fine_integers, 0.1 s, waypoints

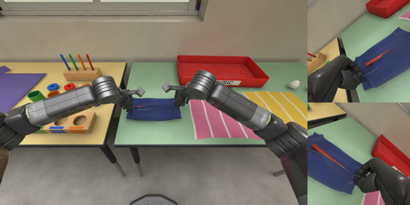R 534 -115 65, -5 6 -100, 100 4 -5, 0, tips 15 45 122, 21 56 125, 4 55 124, -13 52 122, -27 54 109. L 525 116 53, -5 -7 -100, -100 3 5, 0, tips 16 -43 123, 21 -57 125, 4 -55 125, -13 -51 122, -27 -54 109. Base. Head 0 40. Camera 141 0 512, 68 0 -74, 0 -100 0
53428,-11509,6493,-21258,-22048,-50,0,1514,4452,12182,2085,5603,12478,400,5475,12411,-1251,5221,12171,-2714,5423,10910,52538,11627,5287,21282,-21959,158,0,1559,-4347,12284,2079,-5663,12517,408,-5496,12464,-1268,-5111,12170,-2732,-5357,10878,0,0,0,8,6978

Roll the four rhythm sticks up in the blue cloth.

52604,-11429,8056,-21248,-22066,-120,0,1600,5003,11980,2021,5134,12342,401,5438,12400,-1252,5296,12172,-2794,5513,10912,52030,11591,6465,21155,-21782,-166,98,1592,-5117,11984,2035,-4953,12254,416,-5366,12407,-1269,-5260,12170,-2717,-5419,10878,-4,44,-1,132,6978
